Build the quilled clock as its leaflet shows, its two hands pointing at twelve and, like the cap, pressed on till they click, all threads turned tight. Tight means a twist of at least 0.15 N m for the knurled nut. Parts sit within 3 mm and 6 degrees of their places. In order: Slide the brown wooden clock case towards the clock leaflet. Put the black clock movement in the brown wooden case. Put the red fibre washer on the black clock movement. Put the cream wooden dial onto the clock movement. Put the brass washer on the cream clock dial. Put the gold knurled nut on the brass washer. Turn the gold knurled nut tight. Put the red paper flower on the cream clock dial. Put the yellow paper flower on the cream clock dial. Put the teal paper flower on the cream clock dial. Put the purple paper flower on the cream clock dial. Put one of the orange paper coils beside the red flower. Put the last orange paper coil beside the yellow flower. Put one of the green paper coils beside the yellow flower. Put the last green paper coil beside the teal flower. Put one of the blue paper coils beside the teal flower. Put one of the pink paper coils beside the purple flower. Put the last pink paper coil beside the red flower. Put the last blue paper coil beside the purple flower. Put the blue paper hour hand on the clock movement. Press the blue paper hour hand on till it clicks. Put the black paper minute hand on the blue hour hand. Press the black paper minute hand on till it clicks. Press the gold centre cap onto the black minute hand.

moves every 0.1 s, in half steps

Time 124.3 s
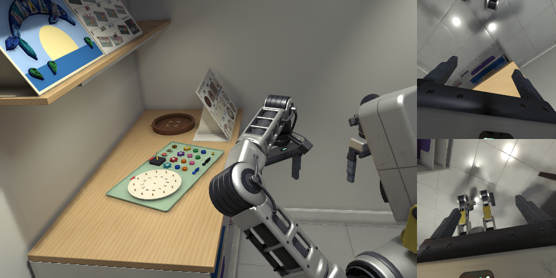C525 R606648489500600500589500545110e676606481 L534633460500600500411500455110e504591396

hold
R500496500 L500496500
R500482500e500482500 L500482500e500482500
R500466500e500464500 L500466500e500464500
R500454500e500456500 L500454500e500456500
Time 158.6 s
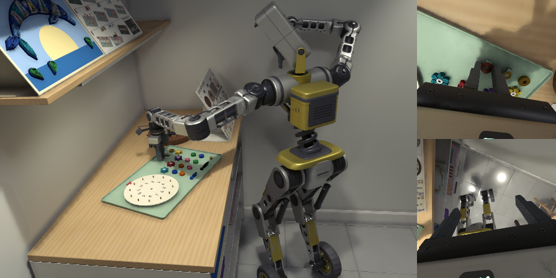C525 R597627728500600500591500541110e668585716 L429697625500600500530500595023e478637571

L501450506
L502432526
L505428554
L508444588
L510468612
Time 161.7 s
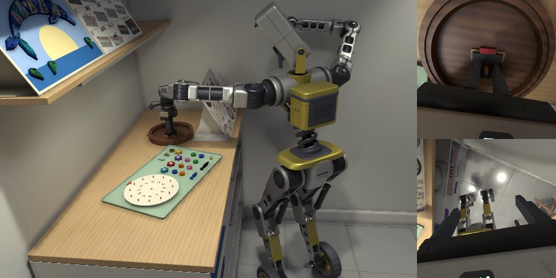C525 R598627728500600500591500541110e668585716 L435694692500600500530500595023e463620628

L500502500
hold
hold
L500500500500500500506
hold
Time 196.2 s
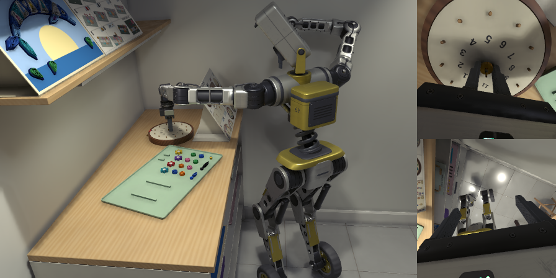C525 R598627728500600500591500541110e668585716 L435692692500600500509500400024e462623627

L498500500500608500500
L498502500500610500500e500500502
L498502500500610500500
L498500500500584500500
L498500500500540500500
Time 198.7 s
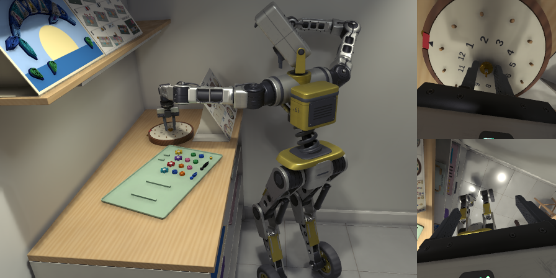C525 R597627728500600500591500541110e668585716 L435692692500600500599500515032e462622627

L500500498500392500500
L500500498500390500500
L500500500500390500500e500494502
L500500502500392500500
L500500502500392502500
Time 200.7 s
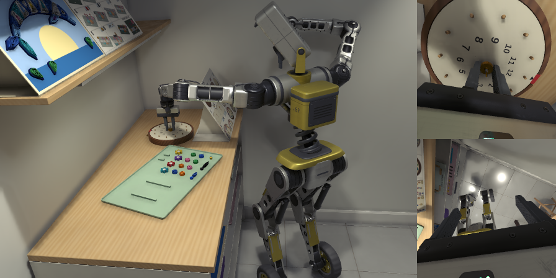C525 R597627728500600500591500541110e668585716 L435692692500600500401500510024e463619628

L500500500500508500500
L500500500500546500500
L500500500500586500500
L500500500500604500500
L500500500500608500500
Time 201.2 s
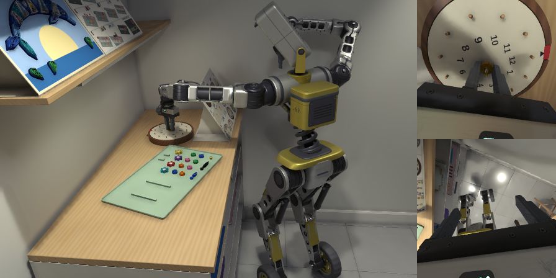C525 R597627728500600500591500541110e668585716 L435692692500600500427500569024e462620627

L500500500500610500500
L500500500500610500500
L500500500500610500500e500498502
L500500500500610500500
L500500500500608500500
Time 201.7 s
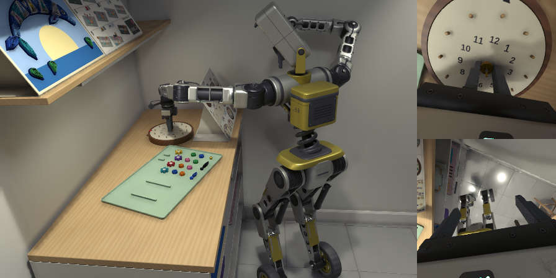C525 R597627728500600500591500541110e668585716 L435692692500600500523500597024e462620627

L500500500500608500500
L500500500500610500500
L500500500500610500500
L500500500500608500500e500500500
L500500500500608500500
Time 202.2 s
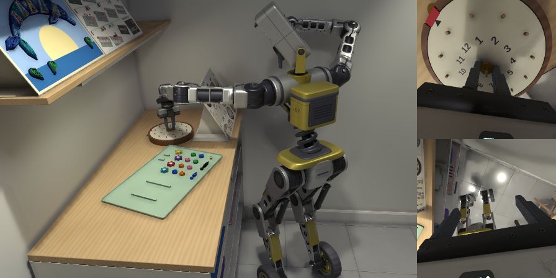C525 R597627728500600500591500541110e668585716 L435692692500600500596500530024e462622627

L500500500500610500500
L500500500500610500500
L500500500500610500500
L500500500500610500500e500496502
L500500500500608500500
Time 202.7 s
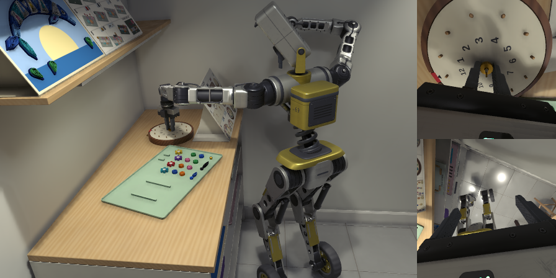C525 R597627728500600500591500541110e668585716 L435692692500600500573500432024e462622627

L500500500500608500500
L500500500500610500500
L500500500500610500500
L500500500500608500500
L500500500500608500500
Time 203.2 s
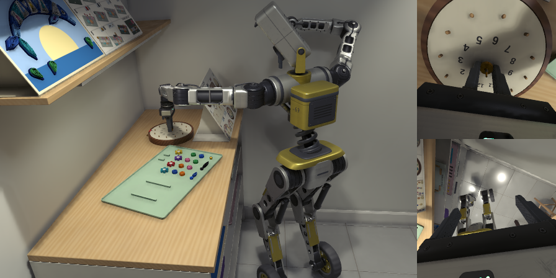C525 R597627728500600500591500541110e668585716 L435692692500600500479500402024e462623626

L500500500500610500500e501496504
L500500500498602500500
L500500500498562500500
L500500500500522500500
hold
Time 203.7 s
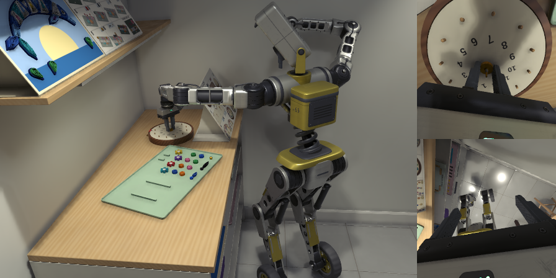C525 R597627728500600500591500541110e668585716 L435692692500600500427500431024e462623627

hold
L500500500500500500510
L500500500500500500508
hold
hold
L500500500500492500500
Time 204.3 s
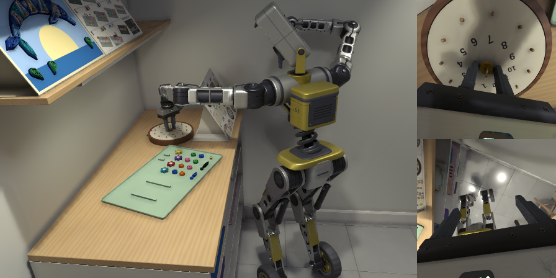C525 R597627728500600500591500541110e668585716 L435692692500600500427500431032e462623627

L500500500500454500500
L500500500500412500500
L500500500500396500500
L500500500500392500500
L500500500500392500500e500496502
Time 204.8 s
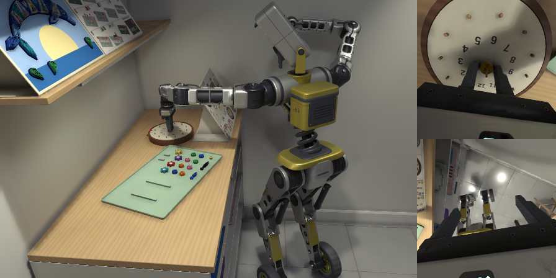C525 R597627728500600500591500541110e668585716 L435692692500600500495500400032e462623627

L500500500500392500500
L500500500500392500500
L500500500500392500500
L500500500500392500500e501492504
L500500500500390500500
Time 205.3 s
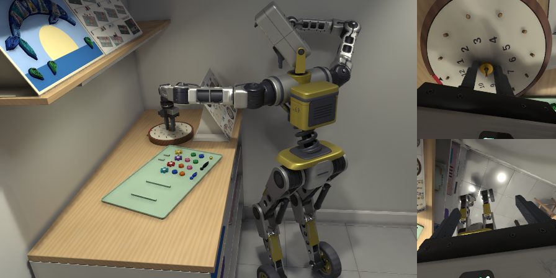C525 R597627728500600500591500541110e668585716 L435692692500600500583500444032e462622627

L500500500500390502500
L500500498500392500500
L500500498500392500500
L500500500500392500500
L500500500500392500500
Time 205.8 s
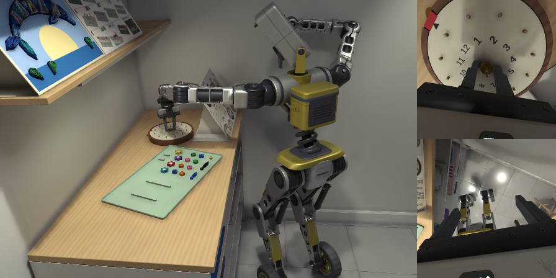C525 R597627728500600500591500541110e668585716 L435692692500600500590500543032e462622627

L500500500500392500500e501492504
L500500500500392500500
L500498502500392500500
L500500500500392500500
L500502500500392500500
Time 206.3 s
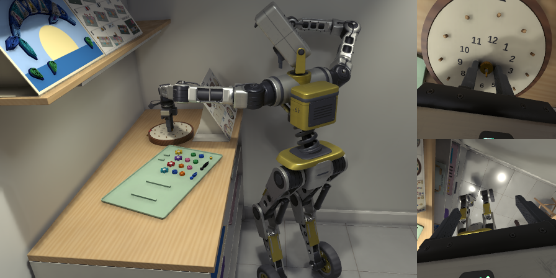C525 R597627728500600500591500541110e668585716 L435692692500600500509500600032e462621627

L500500500500392500500
L500500500498398500500
L500500500498436500500e503490504
hold
hold
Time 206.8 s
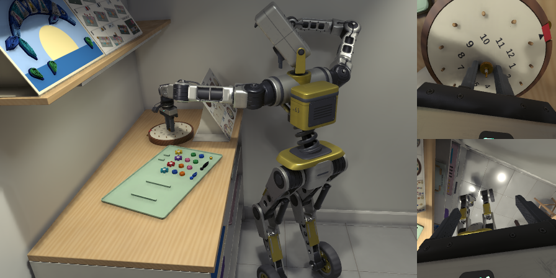C525 R597627728500600500591500541110e668585716 L435692692500600500443500582032e463620628

L500500500500500500480
hold
hold
hold
L500500500500508500500
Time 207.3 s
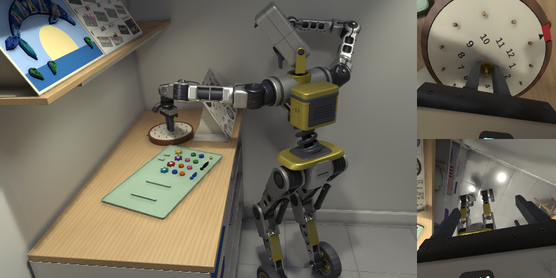C525 R597627728500600500591500541110e668585716 L435692692500600500443500582023e463620628

L500500500500544500500
L500500500500584500500
L500500500500600500500
L500500500500604500500
L500500500500604500500
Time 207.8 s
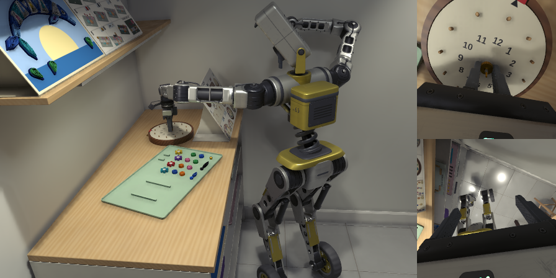C525 R597627728500600500591500541110e668585716 L435692692500600500512500599023e462621627

L500500500500604500500
L500500500500604498500
L500500500500604498500e500500502
L500500500500604500500
L500500500500604500500
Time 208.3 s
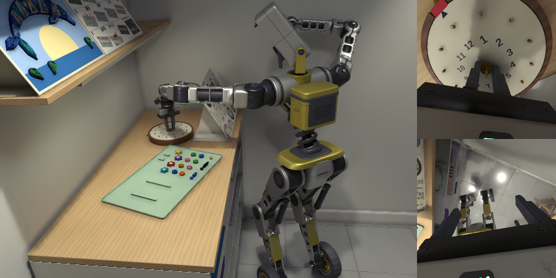C525 R597627728500600500591500541110e668585716 L435692692500600500590500544023e462622627

L500500500500602500500
L500500498500602500500
L500500498500604500500e500494500
L500500500500604498500
L500500500500604500500
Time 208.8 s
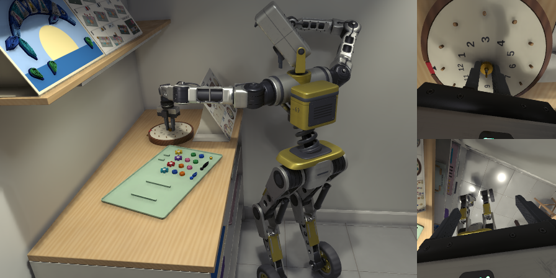C525 R598627728500600500591500541110e668585716 L435692692500600500586500450023e462622627

L500500500500604500500
L500500500500604500500
L500500500500606500500
L500500500500606500500
L500500500500598500500
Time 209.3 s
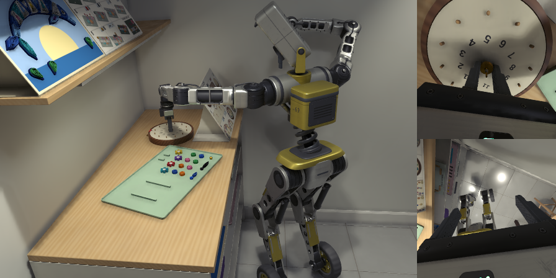C525 R597627728500600500591500541110e668585716 L435692692500600500505500400024e462623626

L500500500500562500500
hold
hold
hold
L500500500498520500500
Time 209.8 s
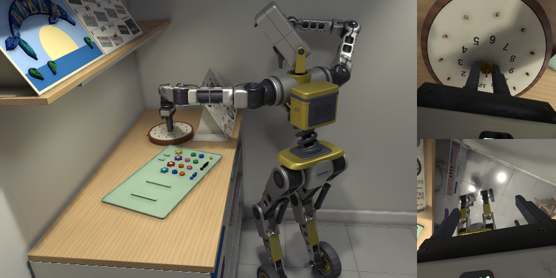C525 R597627728500600500591500541110e668585716 L435692692500600500479500402023e462623626

L500500500498536500500
L500500500500526500500
L500500500500510500500
hold
hold
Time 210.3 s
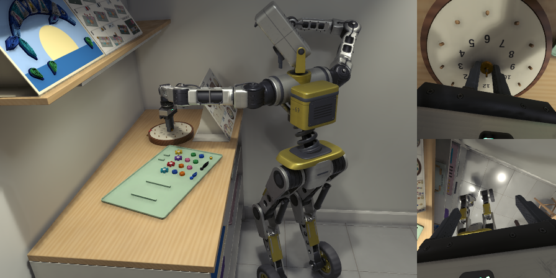C525 R597627728500600500591500541110e668585716 L435692692500600500463500407024e462624627

L500500500500500500510
L500500500500500500506
hold
hold
hold
hold
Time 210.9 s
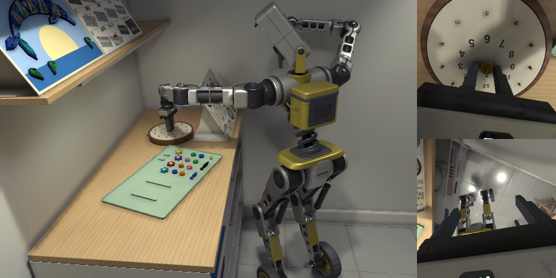C525 R597627728500600500591500541110e668585716 L435692692500600500462500407030e462624627

L500478500e500488500
L501454496e500480488
L504442475500494500500e497478468
L506444448500486500511
L507462418500478500500
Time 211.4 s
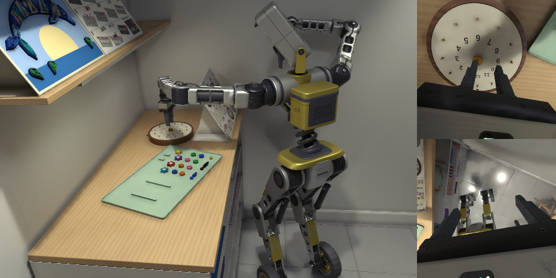C525 R597627728500600500591500541110e668585716 L436680684499600500469500405041e462619619

L509482393500474498500
L512496383500472498500
L513500380500470500500
L513500380500470500500
L513500380500472498500
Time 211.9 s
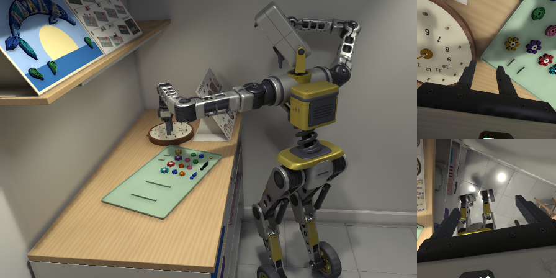C525 R597627728500600500591500541110e668585716 L440678652500600501496501400041e467625588

L512500383498472498500e551538403
L512502383498470500500e557540412
L512504383500472500500e564538419
L512508385500472498500e567530426
L512520399498474498500e561522441
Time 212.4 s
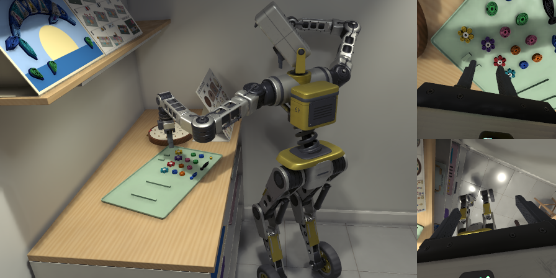C525 R598628728500600500591500541110e668585716 L443680620500600501524501403041e484635564

L509532416498478500500e556518455
L505540441500482500500e544516469
L504546461500484500500e529512481
L503542481498488500500e515508492
L501530492498492500500
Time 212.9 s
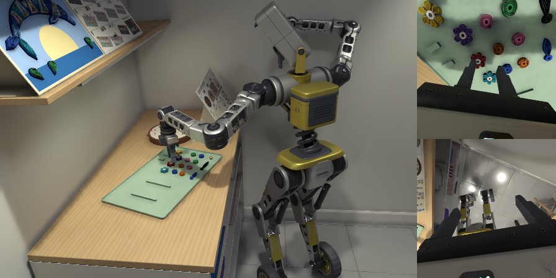C525 R597627728500600500591500541110e668585716 L445691608500600500538500407041e494639556

L500516498
hold
hold
hold
B503500501
B513500505
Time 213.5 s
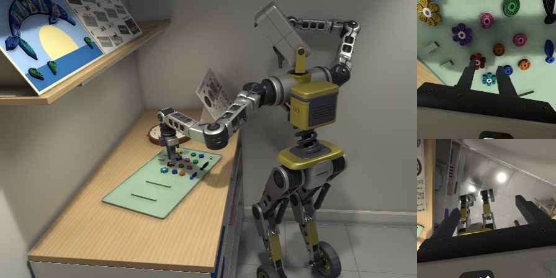C525 R597627728500600500591500541110e668585717 L444692608500600500539500408041e495640556

B522500509
B522500509
B512500504
hold
hold
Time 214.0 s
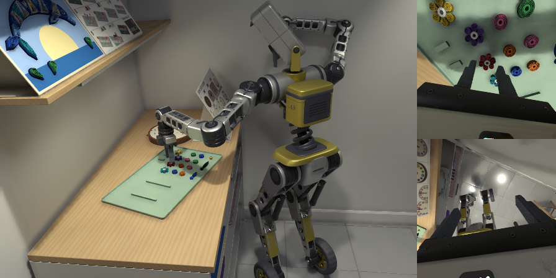C525 R592627735500600500590500543110e662585726 L442692612500600500541500409041e493640561

hold
hold
hold
hold
L500516500
L500530500
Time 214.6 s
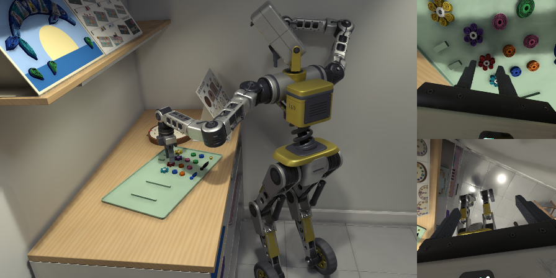C525 R592627735500600500590500543110e663585725 L442693612500600500541500409041e493640561

L500530500
L500522500
L500512500
hold
hold
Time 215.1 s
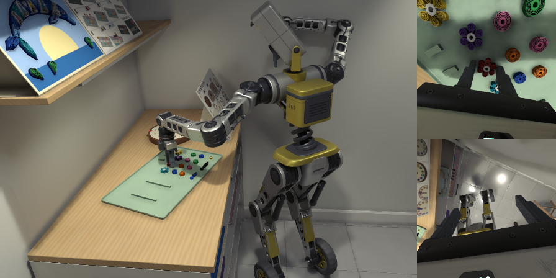C525 R592627735500600500590500543110e663585725 L442698612500600500541500409041e493639561

L502500500500500500490
hold
hold
hold
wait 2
L498476500e502506500
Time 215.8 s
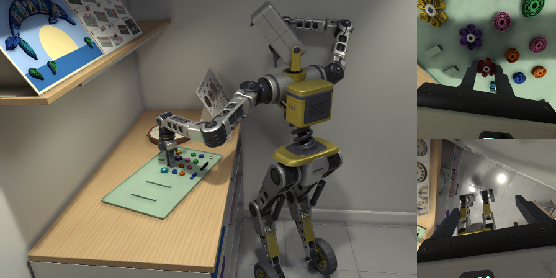C525 R592627735500600500590500543110e663585725 L442698612500600499541500409034e493639561

L499448504500498500500
L493430521500494500500
L486424542500488500500
L476438574500486498500e436482547
L468460601500484498500e422476565
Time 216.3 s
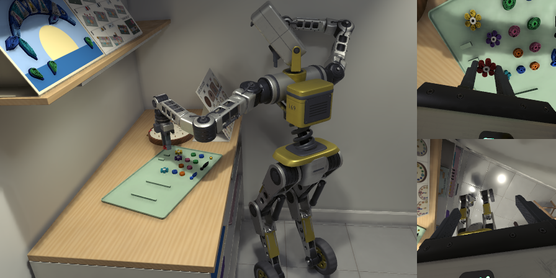C525 R592627735500600500590500543110e663585725 L438680624500600500549500413034e484637567

L463480614500484500500e420468580
L464494616500484500500e427464587
L462498616500484502500
L462500616500484502500
L462502618502484500500
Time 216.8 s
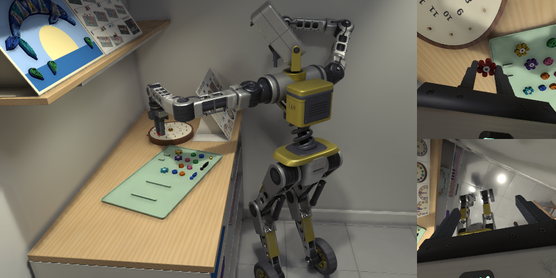C525 R592627735500600500590500543110e663585725 L427678656500600499562499421034e465626592

L462502618502484500500
L462502616500484502500
L463504614500484502500
L466510604502486502500
L468518591502488502500e507498612
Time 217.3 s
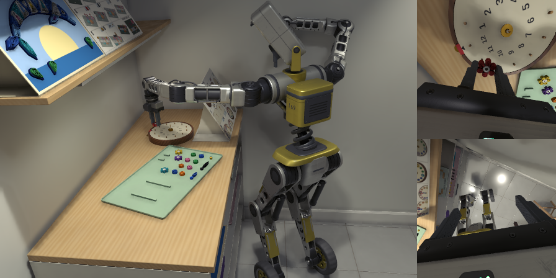C525 R592627735500600500590500543110e663585725 L417680687501600500573499431034e459619625

L475530568500488502500e513506593
L482538547500492502500
L489538524502494502500
L495530509
L496518501
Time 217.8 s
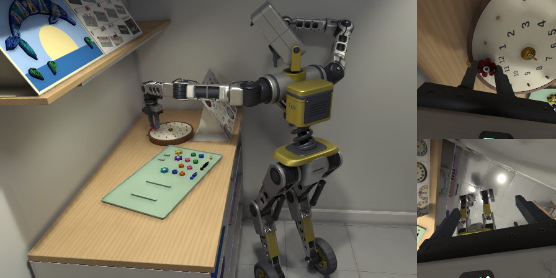C525 R592627735500600500590500543110e663585725 L414688696500600500577500436034e461623642

hold
hold
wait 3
L498502498
L498506498
L500510500
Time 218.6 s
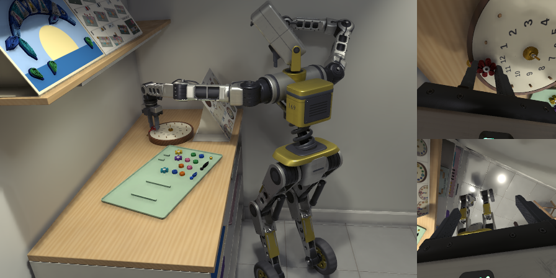C525 R592627735500600500590500543110e663585725 L414689696500600500577500436034e461623642

L502512502
L500512500
L500510500
L500506500
hold
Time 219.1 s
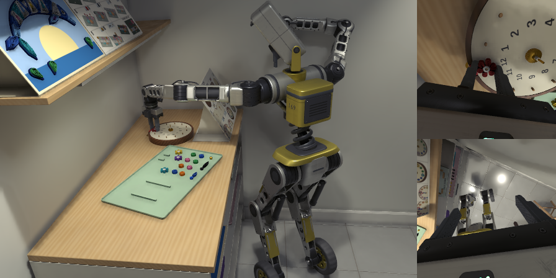C525 R592627735500600500590500543110e663585725 L414692696500600500577500436034e461625642

hold
L500500500498500500506
hold
hold
hold
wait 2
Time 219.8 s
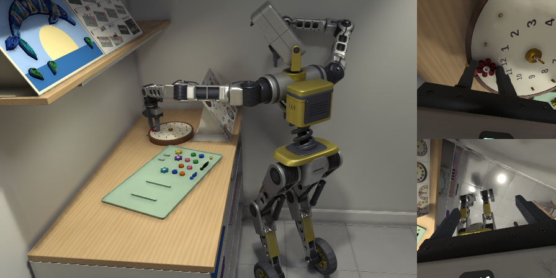C525 R592627735500600500590500543110e663585725 L414692696500600499577500436040e461625643

L500476500
L503450494
L520442467502504500500
L538448436500508500500
L552464412500508500500
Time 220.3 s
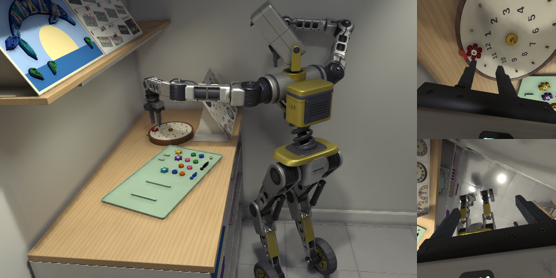C525 R592627735500600500590500543110e663585725 L420680686499600500574501433040e459619629

L563482400500510498500
L566494392500510498500
L566500392500510498500
L566504392498510498500
L564508394498510498500e548542392
